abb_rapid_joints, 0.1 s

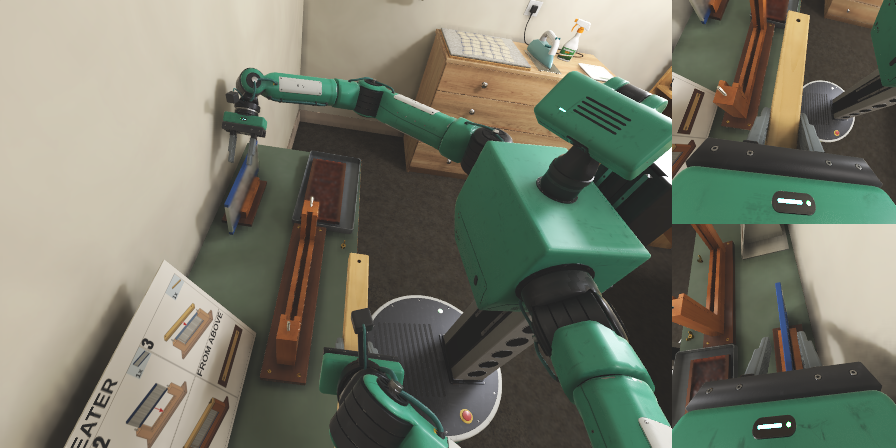R joints 86 45 -75 65 -58 79 -65, 739 -273 174, 8 69 -71, 99 -11 0, 39. L joints -45 106 54 117 -39 69 -63, 456 271 228, -7 -68 -73, -99 10 0, 40. Torso joints 525. Base. Camera 562 495 786, -11 -66 -74, -99 2 12
T_ROB_R: MoveAbsJ [85.7,45.0,-75.2,65.1,-57.9,79.4,-64.8], vmax, fine, tool0;
T_ROB_R: g_MoveTo 39.4;
T_ROB_L: MoveAbsJ [-44.8,106.1,53.7,116.6,-39.1,69.3,-63.4], vmax, fine, tool0;
T_ROB_L: g_MoveTo 39.8;
Set_torso [525.2];
Set_base [0.0,0.0,0.0];

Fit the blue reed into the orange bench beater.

T_ROB_R: MoveAbsJ [83.9,45.1,-75.2,65.7,-58.3,77.8,-65.7], vmax, fine, tool0;
T_ROB_L: MoveAbsJ [-44.8,106.1,53.7,116.6,-39.0,69.4,-63.4], vmax, fine, tool0;
T_ROB_L: g_MoveTo 29.8;
Set_base [0.1,-0.1,0.0];
